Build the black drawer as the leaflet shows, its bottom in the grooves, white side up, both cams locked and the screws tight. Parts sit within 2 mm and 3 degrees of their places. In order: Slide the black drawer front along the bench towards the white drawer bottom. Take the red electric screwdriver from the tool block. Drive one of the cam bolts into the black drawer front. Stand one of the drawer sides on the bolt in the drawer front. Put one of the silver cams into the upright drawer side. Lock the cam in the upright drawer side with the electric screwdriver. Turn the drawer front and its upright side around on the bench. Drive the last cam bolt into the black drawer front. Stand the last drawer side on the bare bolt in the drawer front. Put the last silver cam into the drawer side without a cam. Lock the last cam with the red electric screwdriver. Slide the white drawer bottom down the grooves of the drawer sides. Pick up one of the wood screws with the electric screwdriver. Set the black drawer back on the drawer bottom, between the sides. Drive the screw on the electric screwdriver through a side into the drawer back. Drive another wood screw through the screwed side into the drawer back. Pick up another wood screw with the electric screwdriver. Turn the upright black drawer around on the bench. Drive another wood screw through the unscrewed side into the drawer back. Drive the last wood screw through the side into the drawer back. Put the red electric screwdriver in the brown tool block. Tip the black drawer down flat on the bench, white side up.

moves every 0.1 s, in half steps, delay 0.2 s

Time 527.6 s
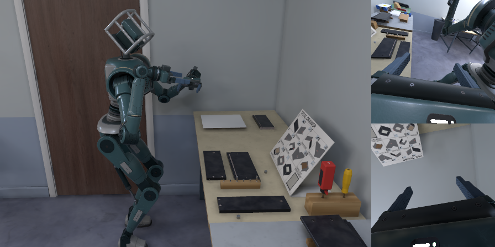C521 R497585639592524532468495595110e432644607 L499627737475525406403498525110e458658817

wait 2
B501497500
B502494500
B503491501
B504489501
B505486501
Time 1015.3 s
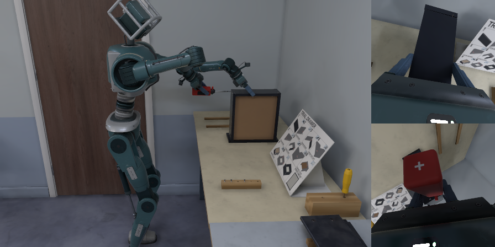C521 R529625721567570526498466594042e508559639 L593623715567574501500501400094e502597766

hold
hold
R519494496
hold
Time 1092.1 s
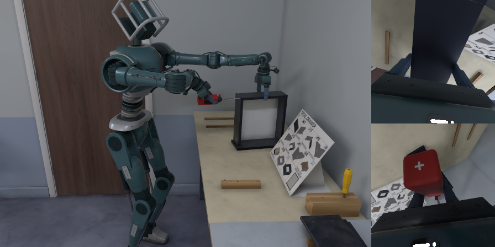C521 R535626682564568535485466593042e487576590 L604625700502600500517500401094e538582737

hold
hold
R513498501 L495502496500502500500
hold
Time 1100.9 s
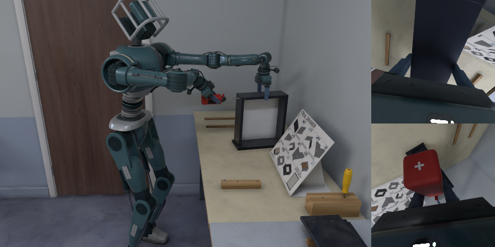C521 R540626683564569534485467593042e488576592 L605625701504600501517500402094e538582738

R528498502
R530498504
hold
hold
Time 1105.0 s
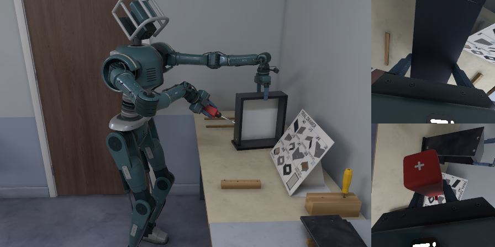C521 R532633645567566533552426542042e455593562 L604625700504600501516500401094e538582738

R507508454525526512500
R505508452525526512500
R507508451525526512500
R507506454525524512500
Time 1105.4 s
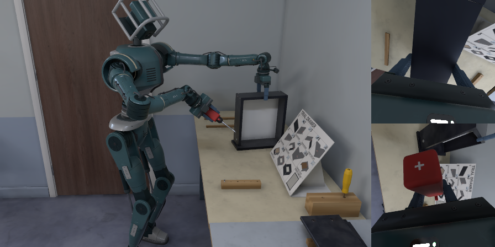C521 R533635635568566532564425517042e448594559 L604625700504600501516500401094e538582738

R507508451524526513500
R505508452522526511500
R505508452524526510500
R507506454525526512500
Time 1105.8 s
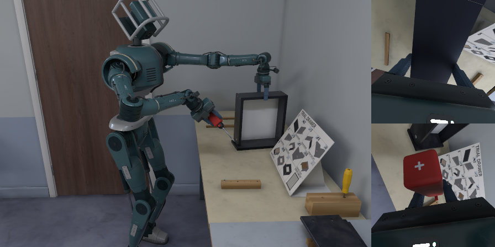C521 R535637625568567530572431491042e442595557 L604625700504600501516500401094e538582738

R507508454525526512500
R507508454525526512500
R506508449525526512500
R505506452524524510500
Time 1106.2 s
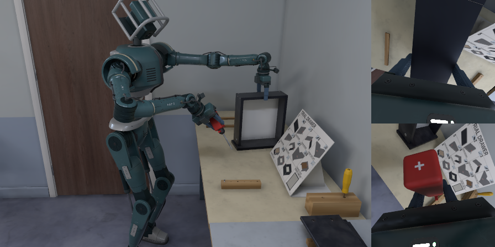C521 R536639615568567529573441465042e437595556 L604625700504600501516500401094e538582738

R505508452522526511500
R507508454525526512500
R507508454525526512500
R505508452525526512500
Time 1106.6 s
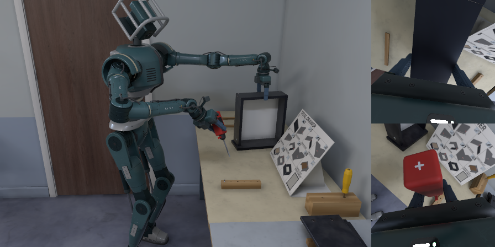C521 R537641605568567528568455442042e433595555 L604625700504600501516500401094e538582738

R505506452524526510500e490492497
R507506451524526510500
R505506452522524511500
R505508455524524513500
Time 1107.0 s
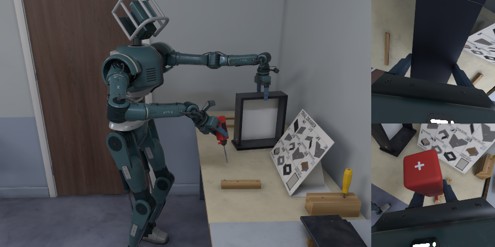C521 R539643595568568527558473423042e431594554 L604625700504600501516500401094e538582738

R507510454525526512500
R507520454524526510500
R506530459521522509500
R503542476512514506500
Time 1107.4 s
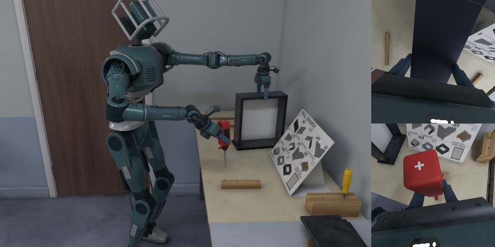C521 R540645585567569527543493410042e431594554 L604625700504600501516500401094e538582738

R500546490
R499532498500500500500
R500512500
hold
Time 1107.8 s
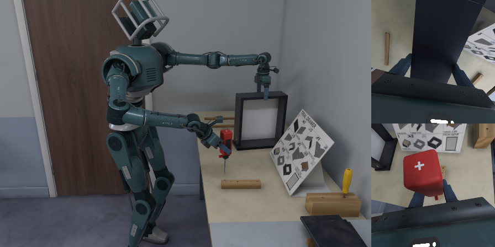C521 R540654580567570526536501407042e432598555 L604625700504600501516500401094e538582738

hold
hold
R500504500
R500510500
R500512503
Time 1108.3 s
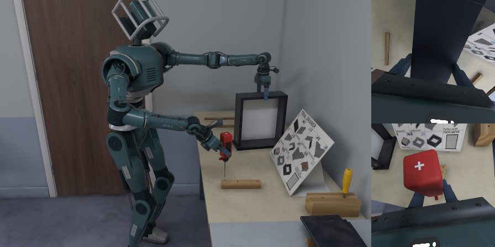C521 R541655580567570527536501407042e432598556 L604625700504600501516500401094e538582738

R500510503
R500508503
R500508500
R500506500
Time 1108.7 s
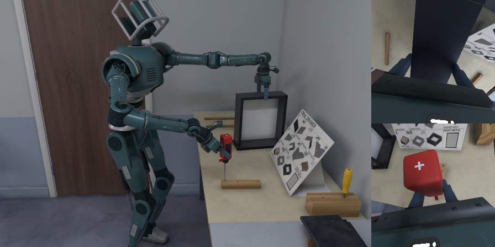C521 R541658581567570527536501407042e432599556 L604625700504600501516500401094e538582738

R499508498
R499512498
R499516498
hold
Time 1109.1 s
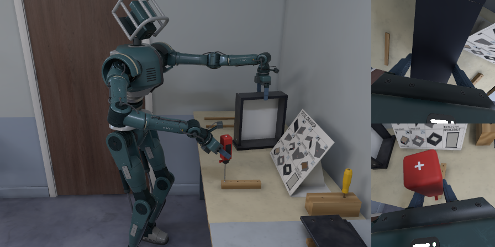C521 R541658581567569527536501407042e432600556 L604625700504600501516500401094e538582738

hold
hold
hold
hold
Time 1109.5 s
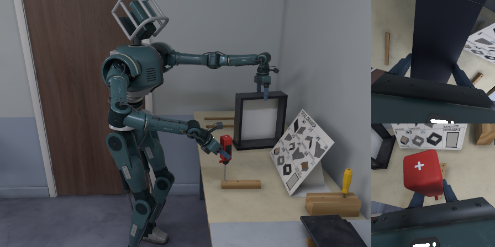C521 R541659581567569527536501407042e433600556 L604625700504600501516500401094e538582738

hold
hold
hold
R499494498
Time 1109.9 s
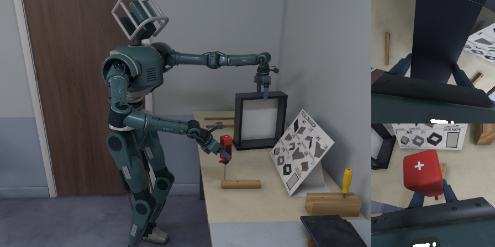C521 R541659581567569527536501407042e433600556 L604625700504600501516500401094e538582738

R497476500
R500458500e497478492
R500448500e497474492
R500440500
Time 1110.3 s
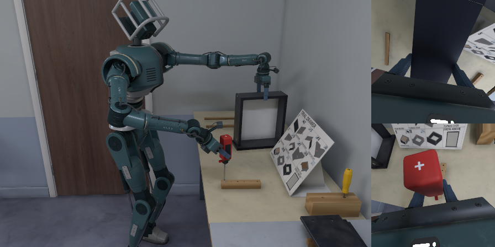C521 R540656581567570527536501407042e432598555 L604625700504600501516500401094e538582738

R500430500
R500450500
R500478500
hold
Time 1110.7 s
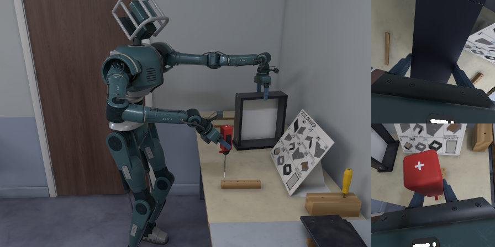C521 R541643581567570526536501407042e431593554 L604625700504600501516500401094e538582738

R500498500
hold
hold
R506496533493488497500
R512494565485474496500
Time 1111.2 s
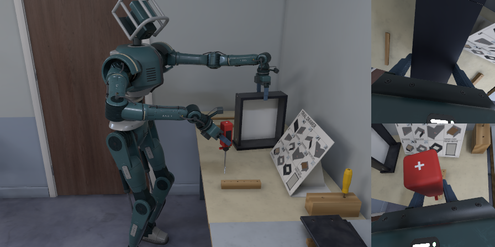C521 R541642581567570527536501407042e431593554 L604625700504600501516500401094e538582738

R515492580482468495500
R514490578481468494500
R510490576481468494500
R507492576481468494500e539496510
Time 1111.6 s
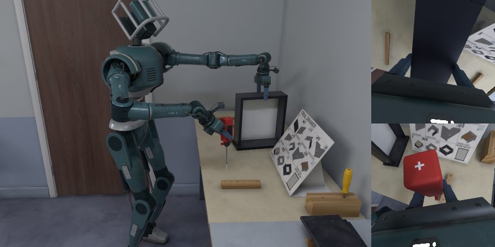C521 R543641595563571531554489417042e438594556 L604625700504600501516500401094e538582738

R505490573483468493500
R504490571481470491500
R501490570480470492500
R501488570480470492500
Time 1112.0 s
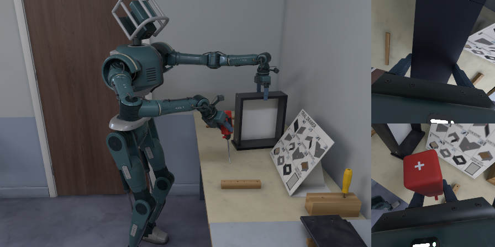C521 R545639611559573535571475434042e445594558 L604625700504600501516501401094e538582738

R498488567480470489500
R496488564480470489500
R494488561480470489500
R494488561480470489500
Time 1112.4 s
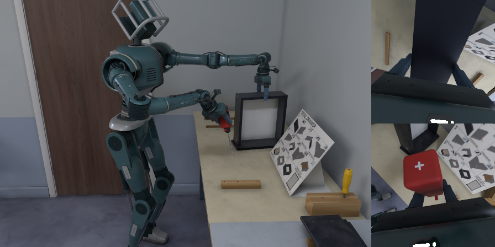C521 R545637625555575537581461456042e453594561 L604625700504600501516501401094e538582738

R491488560480472489500
R490488559480472489500e534488517
R489488557479472488500e534484517
R489490554479472488500
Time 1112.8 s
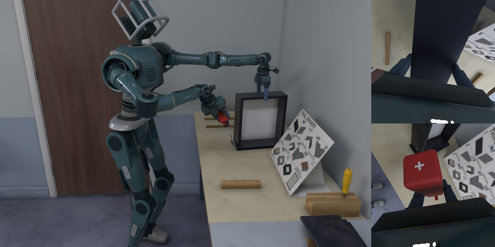C521 R543635638553576537585450481042e460592565 L604625700503600501516501401094e538582738

R488488552481472487500
R485488552481472487500
R484488550479472488500
R485490548478472486500
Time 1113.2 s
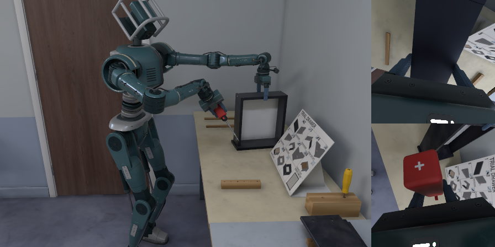C521 R541633650553577537581441506042e467590569 L604625700503600501516501401094e538582738

R483490546480474485500
R481490545480474485500
R482490544480474485500
R481490543480474485500
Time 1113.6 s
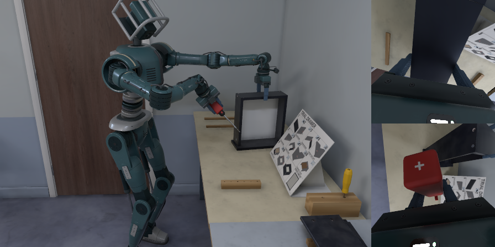C521 R537631660554577535570436532042e473587574 L604625700503600501516501401094e538582738

R480490541480474485500
R479490539480472485500
R479492539480474485500
R478492538480474485500
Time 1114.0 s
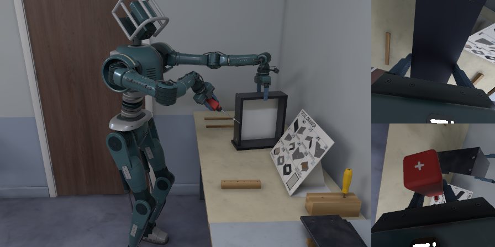C521 R533629668555576534555436554042e478584579 L604625700503600501516501401094e538582738

R477492536478474483500
R475492535478474483500
R476492532480474482500
R478492531481474484500
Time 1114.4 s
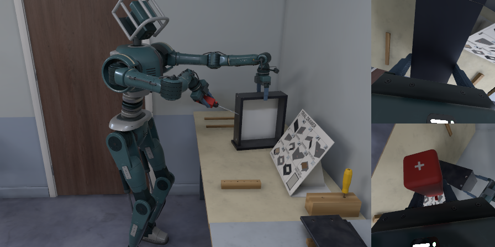C521 R528628676558575533535441573042e483580585 L604625700503600501516501401094e538582738

R475494530481476484500
R473494531480476482500
R474494528479474481500
R475496527480474482500
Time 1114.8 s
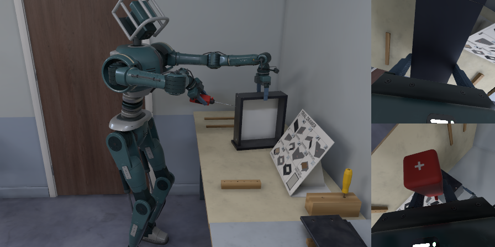C521 R523626683561572533513449585042e487577590 L604625700503600501516501401094e538582738

R481496528480476482500
R490496527481478484500
R518496522488484489500
R542496514494492495500
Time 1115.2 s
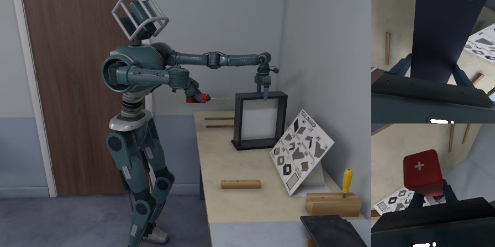C521 R519626689564568534491463592042e490572597 L604625700503600501516501401094e538582738

R535498507
R514498502
hold
hold
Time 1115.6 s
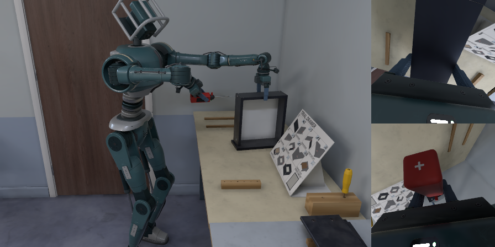C521 R526626691565568534486466593042e491571599 L604626700503600501516501401094e538582738

R514498502
R526496506
R526496506
R518496505
R514498502
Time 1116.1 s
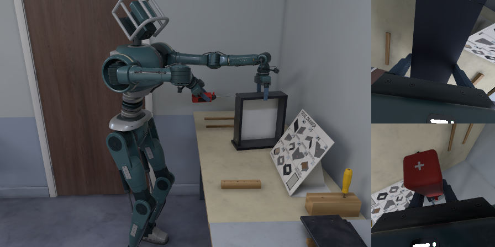C521 R529625692565568534487466593042e492571600 L604626700503600501516501401094e538582738

R514498502
R508498501
hold
R500498500
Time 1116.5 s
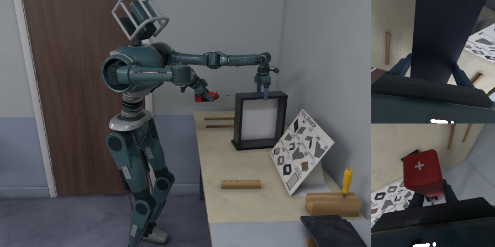C521 R533625692565568534486466593042e492571600 L604626700503600501516501401094e538582738

hold
hold
R504498499e500494500
R508498501e501490504
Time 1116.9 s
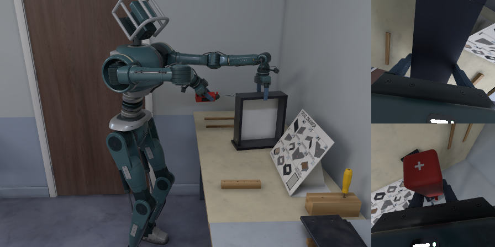C521 R533625693565568534486466593042e492571601 L604626700503600501516501401094e538582738

R510498500e501496504
R513498501e500500500
R517498500
R518498502
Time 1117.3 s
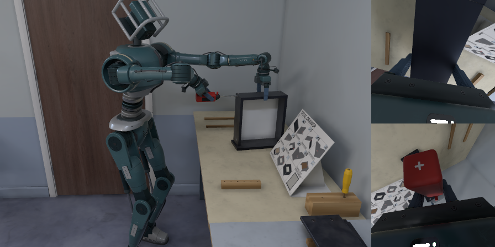C521 R533625693564568534487466593042e492570601 L604625700503600501516501401094e538582738

R520498501
R523496501
hold
R522496499
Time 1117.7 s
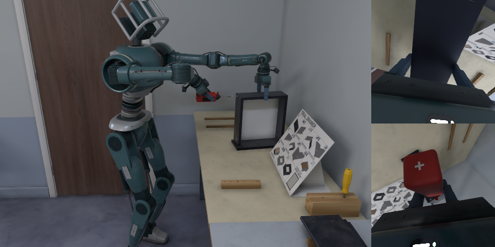C521 R534626693563569535486466593042e492570601 L604625700503600501516501401094e538582737

hold
R522498499
hold
R522498499
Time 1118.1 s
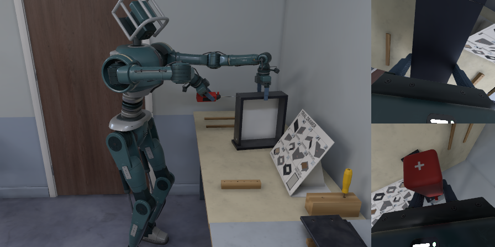C521 R534625693564569534486466593042e492569601 L604625700503600501515501401094e538582737

R522496499
R522496499
hold
R523498501
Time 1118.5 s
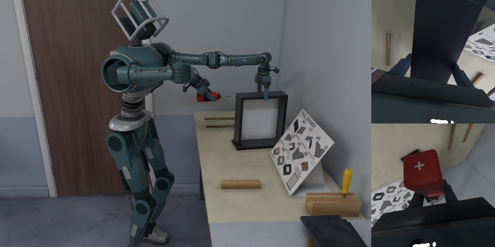C521 R535625693563569534486466593042e492569602 L604625700503600501515501401094e538582737

hold
hold
hold
hold
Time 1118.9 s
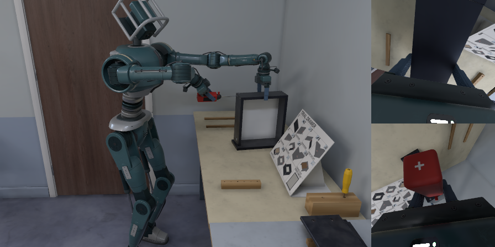C521 R535625693564569534486466593042e492569602 L604625700503600501515501401094e538582737

hold
hold
hold
hold
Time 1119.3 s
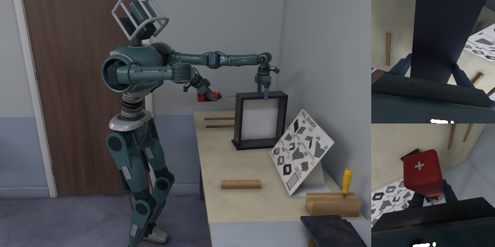C521 R535626693564569534486467593042e492569602 L604625700503600501515501401094e538582737

hold
R517496500
R519496499
hold
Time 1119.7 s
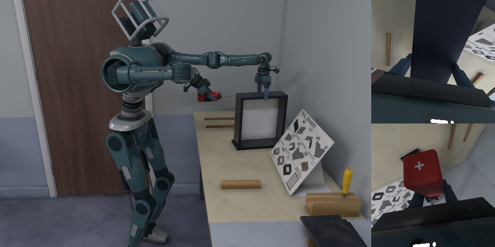C521 R536626693564569534486467593042e492569602 L604625700503600501515501401094e538582737

hold
hold
R520496501
hold
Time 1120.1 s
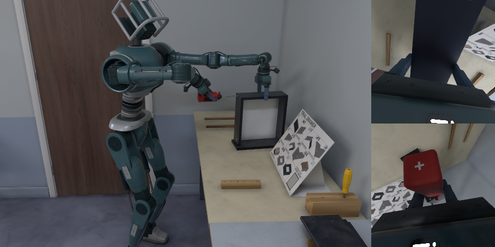C521 R536625693564569534486467593042e492569602 L604625700503600501515501401094e538582737

hold
hold
hold
hold
